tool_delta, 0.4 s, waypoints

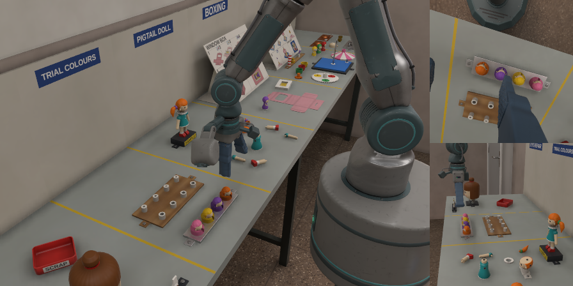R 25 615 881, -1 100 0, -49 -1 -87, 90. Base. Camera 760, 0 51 86, 100 1 0

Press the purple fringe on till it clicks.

R515500468500501500500 B500500500
